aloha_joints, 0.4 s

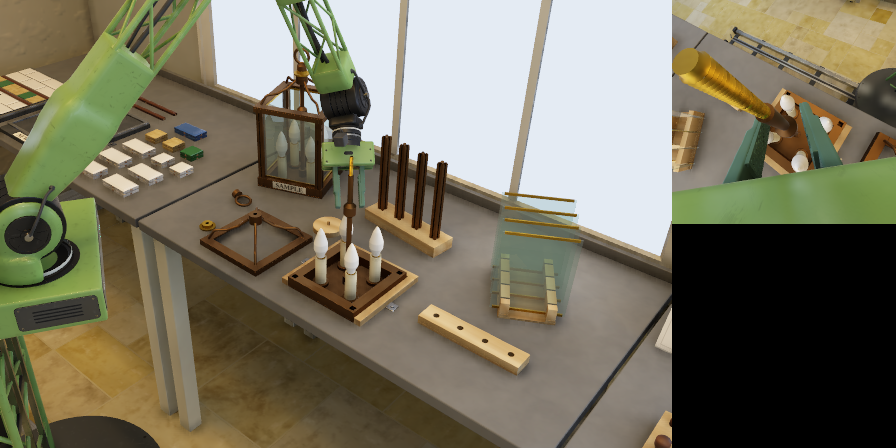R joints -9 38 118 -50 56 153, 704 -50 217, -16 -67 -73, -97 23 0, 40. Torso joints 678. Base. Camera 258 -1290 1029, 27 80 -54, 95 -31 2
[-0.161, 0.661, 2.059, -0.867, 0.978, 2.672, 0.38, 0.678, 0.000, 0.000, 0.000]

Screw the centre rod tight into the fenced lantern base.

[-0.178, 0.675, 2.128, -1.048, 0.876, 2.710, 0.38, 0.678, 0.000, 0.000, 0.000]
